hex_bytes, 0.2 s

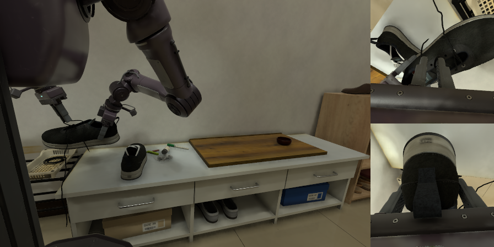R -365 240 752, -47 88 12, 25 26 -93, 81. L -459 163 665, 29 93 24, -84 13 53, 16. Base. Camera 808, 1 25 97, 100 -2 0

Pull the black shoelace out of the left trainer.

80080080080080080059B7608417CA805815624E1A800800800
